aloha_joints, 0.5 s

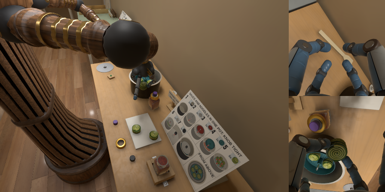R joints 52 96 -113 121 81 -62 -69, 578 -201 211, 6 9 -99, -76 65 1, 47, tips 0 -34 178, 136 0 166, 0 33 179, -134 0 167. L joints 67 77 -122 123 6 -64 -80, 697 320 169, 76 10 -64, 62 20 76, 46, tips 0 32 179, 33 0 179, 0 -33 178, -33 0 179. Torso joints 448. Base. Camera 309 -892 804, 27 67 -69, 94 -35 3
[1.173, 1.343, -2.134, 2.144, 0.111, -1.123, -1.397, 0.23, 0.000, 0.032, 0.179, 0.033, 0.000, 0.179, 0.000, -0.033, 0.178, -0.033, 0.000, 0.179, 0.907, 1.671, -1.964, 2.120, 1.415, -1.077, -1.207, 0.24, 0.000, -0.034, 0.178, 0.136, 0.000, 0.166, 0.000, 0.033, 0.179, -0.134, 0.000, 0.167, 0.448, 0.000, 0.000, 0.000]

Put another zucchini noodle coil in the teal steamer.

[1.174, 1.344, -2.135, 2.145, 0.110, -1.122, -1.396, 0.23, 0.000, 0.032, 0.179, 0.033, 0.000, 0.179, 0.000, -0.033, 0.178, -0.032, 0.000, 0.179, 0.667, 1.599, -1.939, 1.960, 1.393, -1.077, -1.166, 0.17, 0.000, -0.032, 0.178, 0.140, 0.000, 0.163, 0.001, 0.031, 0.178, -0.139, 0.000, 0.164, 0.447, 0.000, 0.000, 0.000]
